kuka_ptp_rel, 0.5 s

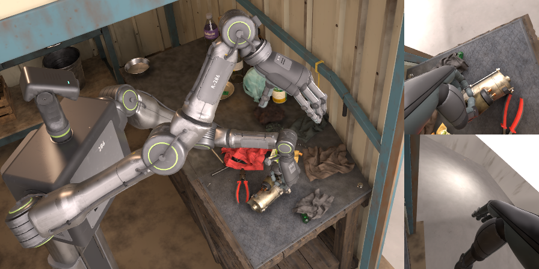R joints 118 1 39 12 -115 31, 703 97 907, 0 0 -100, 100 0 0, 114, tips 18 -13 147, 25 124 148, 5 125 149, -15 125 145, -33 123 122. L joints 22 31 72 32 -97 -26, 543 504 103, -58 21 -79, -72 33 62, 0, tips 21 -45 127, 22 -65 129, 8 -53 75, -12 -51 67, -26 -50 61. Torso joints 929. Camera 902 -801 1727, -32 64 -70, 94 33 -13

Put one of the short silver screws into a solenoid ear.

R: PTP_REL {A1 0.00, A2 0.02, A3 -0.07, A4 0.01, A5 0.06, A6 -0.02}
L: PTP_REL {A1 -0.83, A2 0.37, A3 1.32, A4 0.87, A5 0.85, A6 0.34}
